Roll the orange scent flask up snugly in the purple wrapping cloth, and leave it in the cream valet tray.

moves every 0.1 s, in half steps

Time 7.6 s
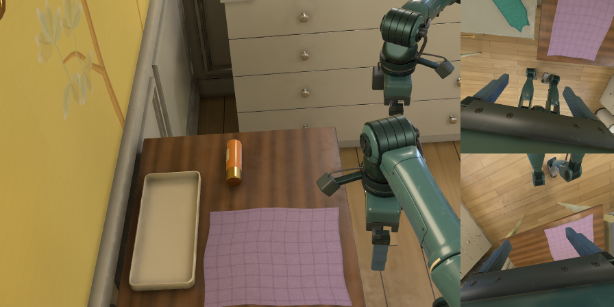C544 R562710486500600500487500401110e609668544 L542703408499600500514500599110e564661337

B520475536
B523471541
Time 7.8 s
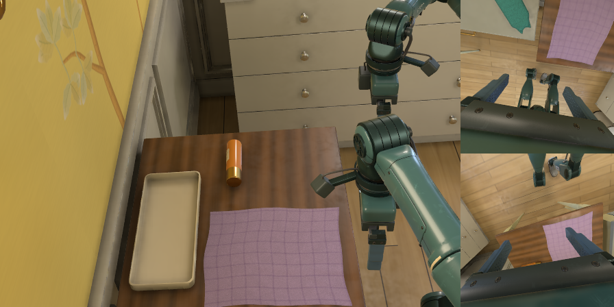C544 R555710488500600500493500400110e599668548 L539703408499600500508500600110e565661338

B525468545
B528466550
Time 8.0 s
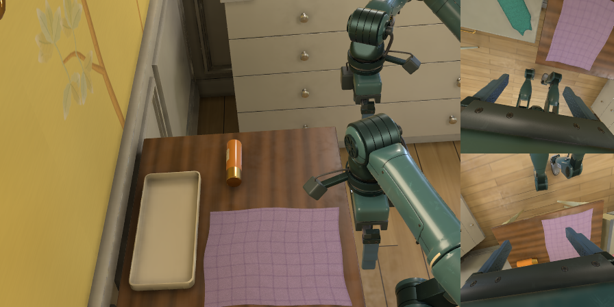C544 R546710489500600500500500400110e587668552 L536703409499600500501500600110e567661341

B529464552
B529464552
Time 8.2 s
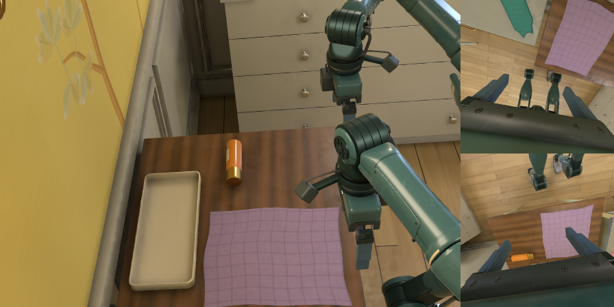C544 R536710490500600500507500400110e572668555 L532703409499600500494500600110e568661343

B529463553
B529465552
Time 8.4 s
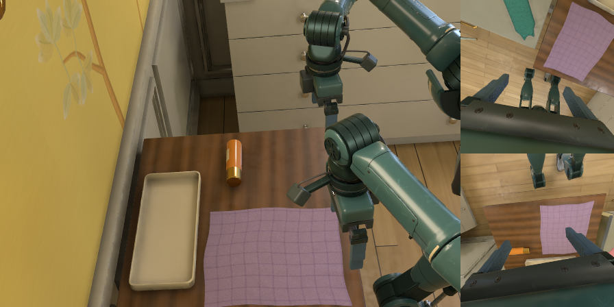C544 R527710490500600500515500401110e557668558 L529703409499600500486500599110e570661346

B528466550
B526468546
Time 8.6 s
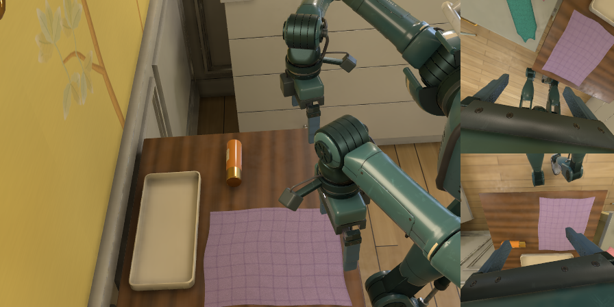C544 R517710489500600500522500402110e543668559 L525704408499600500479500598110e571661349

B523471541
B520475536
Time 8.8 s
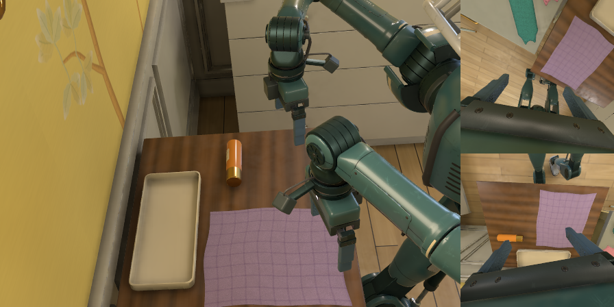C544 R510710488500600500528500404110e530668560 L522703408499600500473500596110e571661351

B516479530
B512483524
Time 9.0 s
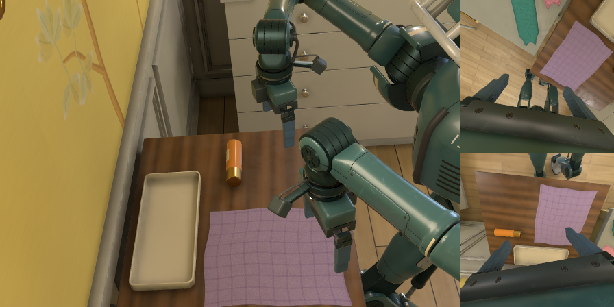C544 R505710487500600500532500405110e521668559 L521704407500600500469500595110e572661353

B508489516
B504494508
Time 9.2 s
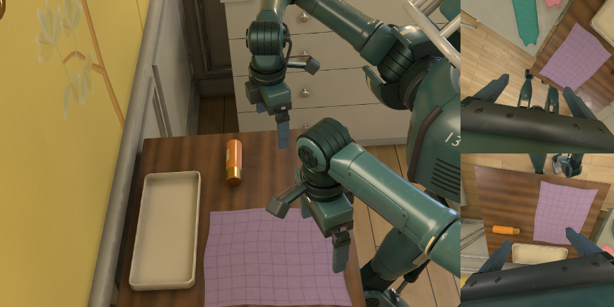C544 R502710486500600500534500406110e516668559 L520703407499600500467500594110e572661354

hold
hold
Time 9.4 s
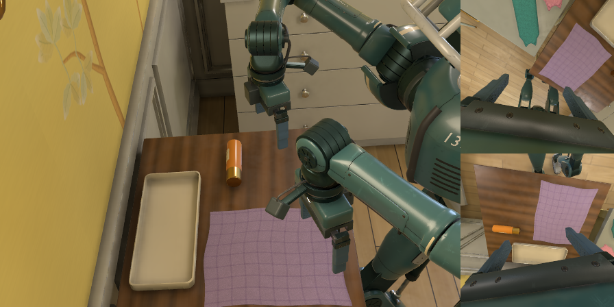C544 R502710486500600500534500406110e515668559 L520703407499600500467500594110e572661354

hold
hold
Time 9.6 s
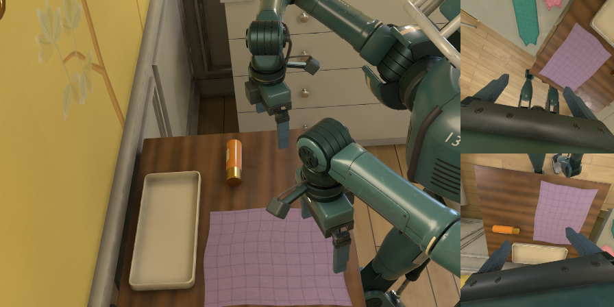C544 R502710486500600500534500406110e516668559 L520703407499600500467500594110e572661354

R498502502500502500500
R496508508500512500500
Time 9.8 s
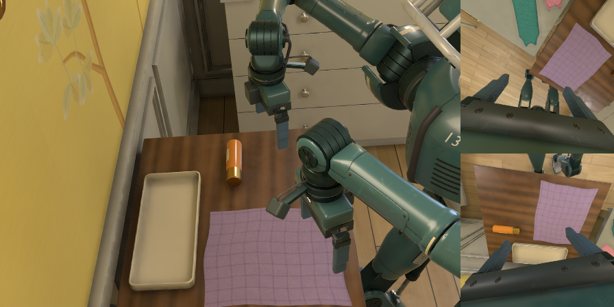C544 R502710486500600500532500405110e516668559 L520703407499600500467500594110e572661354

R491516515500524500495
R485524521500532500500
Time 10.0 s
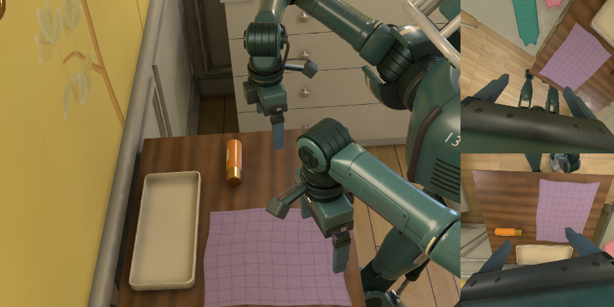C544 R501712488500600500523500403105e516669560 L520703407499600500467500594110e572661354

R482526525500536500494
R482526527500536500500
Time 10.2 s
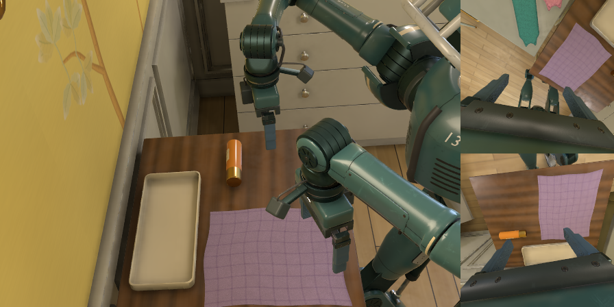C544 R499715491500600500510500400102e517671562 L520703407499600500467500594110e572661354

R484526527500536500497
R484528525500538500500
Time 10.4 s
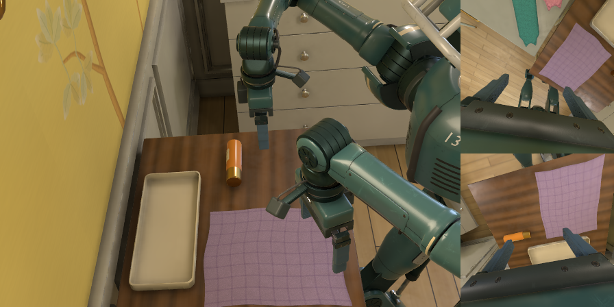C544 R497718494500600500496500400099e518673565 L520703407499600500467500594110e572661354

R482528525500538500497e511512519
R482526525500538500500e511510517
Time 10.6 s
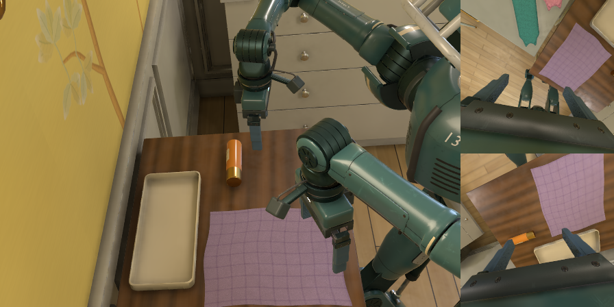C544 R496721496500600500483500402096e519674567 L520703407499600500467500594110e572661354

R482524525500538500497e511512517
R484526525500538500500
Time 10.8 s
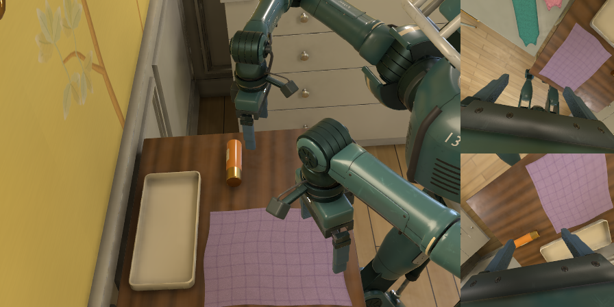C544 R494724499500600500469500405093e520676568 L520704407499600500467500594110e572661354

R482528525500536500500
R482528525500536500500
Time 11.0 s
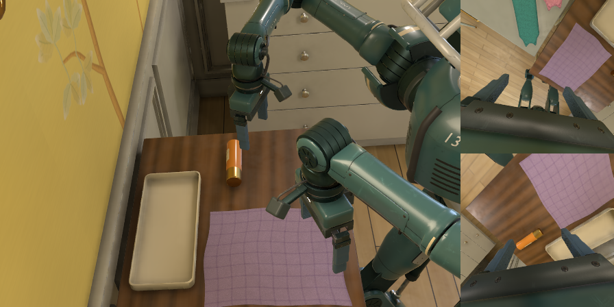C544 R492727501500600500457500410093e521677570 L520703407499600500467500594110e572661354

R484528527500538500495
R484526527500538500500
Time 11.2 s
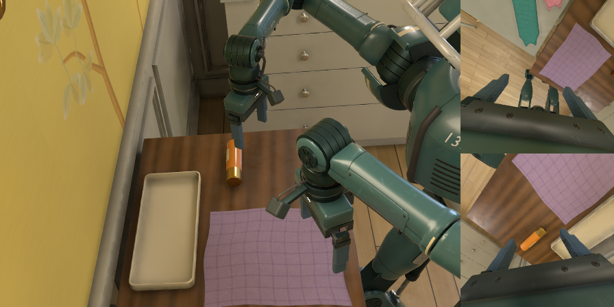C544 R490729504500600500445500417088e522679572 L520703407499600500467500594110e572661354

R484526525502536500497
R482526525502536500500
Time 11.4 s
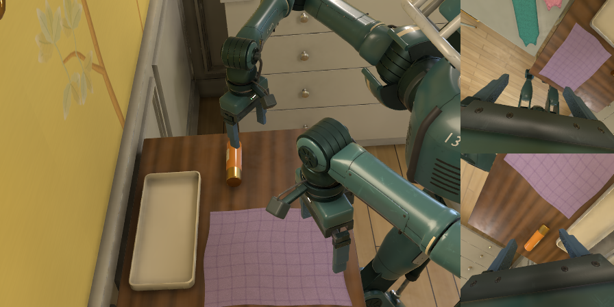C544 R489732507501600500434501425085e523681573 L520703407499600500467500594110e572661354

R482526525500538502497
R482528525500538502500
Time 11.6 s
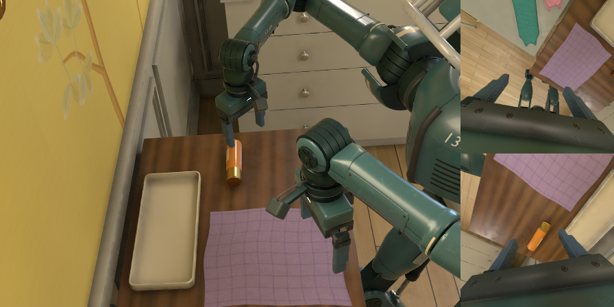C544 R487735509500600500424500435082e524683574 L520703407499600500467500594110e572661354

R482528527500538500497e509508511
R482528527500536500500
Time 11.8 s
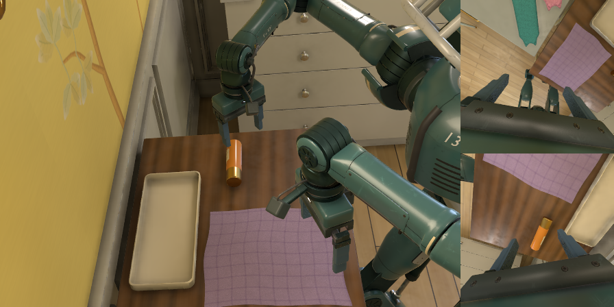C544 R485738512500600500416500446079e524684576 L520703407499600500467500594110e572661354

R482528525500536500500
R484532525500538500500
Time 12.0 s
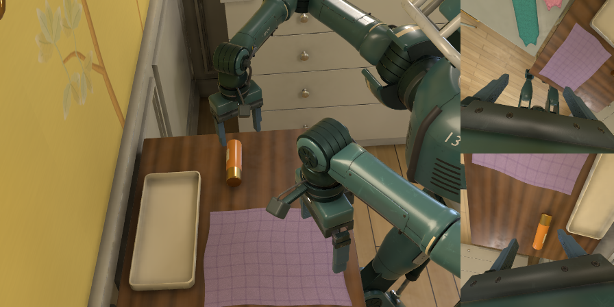C544 R483741515501600500410501457079e525685577 L520703407499600500467500594110e572661354

R482532527500538500495
R482534527500536500500
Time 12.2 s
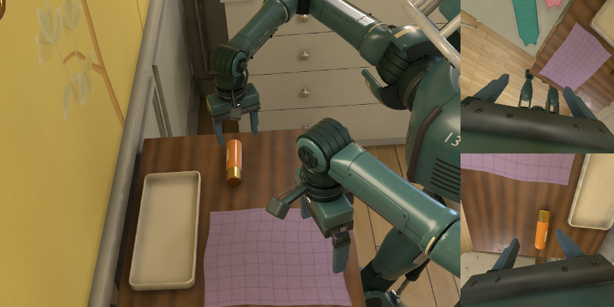C544 R481744518501600500405501470074e526687578 L520703407499600500467500594110e572661354

R482538527500536500497
R482546527500536502500
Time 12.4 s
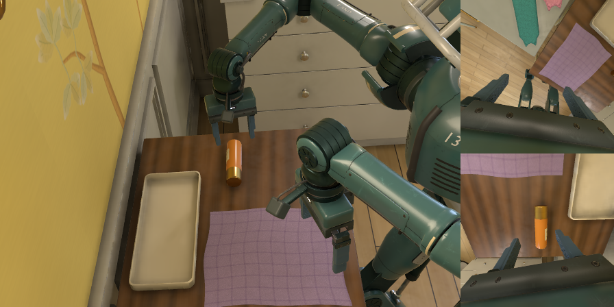C544 R479748520501600500401500483071e527688578 L520703407499600500467500594110e572661354

R484552525500534502500
R487550521500528500500
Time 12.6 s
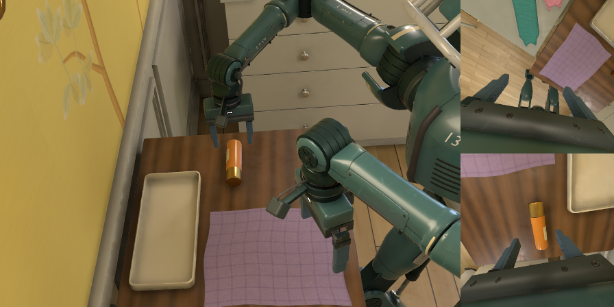C544 R478754523500600500400500495071e527690579 L520703407499600500467500594110e572661354

R489540515500520500500
R493524510500512500500
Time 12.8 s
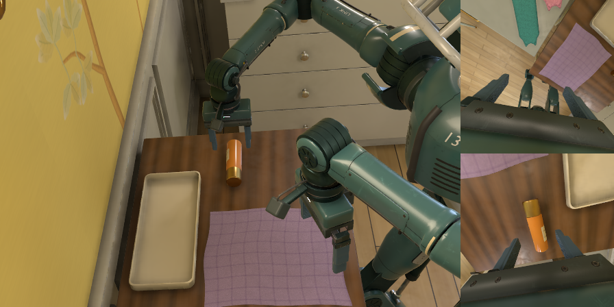C544 R477758524500600500400500501071e527691579 L520703407499600500467500594110e572661354

hold
hold
R500500500
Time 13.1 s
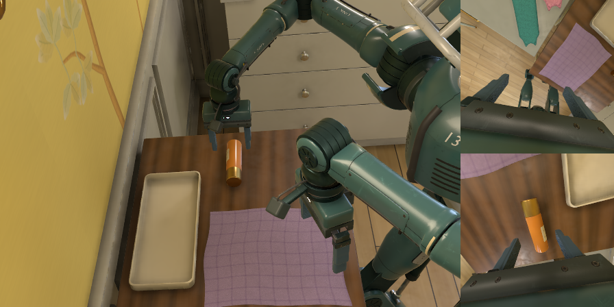C544 R477758525500600500400500502071e527691579 L520703407499600500467500594110e572661354

R500502500500500500496
R500518498
